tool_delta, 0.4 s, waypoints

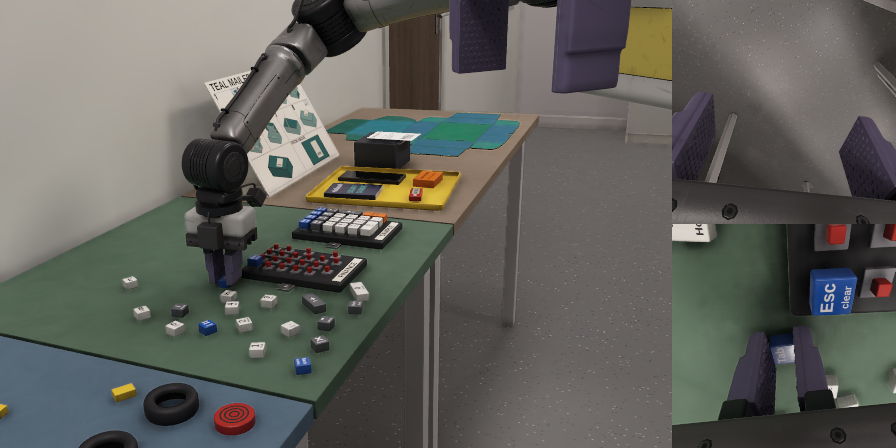R -186 426 999, 0 100 0, 96 0 -27, 17. L 116 53 441, 0 100 0, -38 0 92, 94. Camera 1207, -1 33 94, 100 4 0

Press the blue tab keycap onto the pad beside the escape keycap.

R500500483500500500493 L500500500
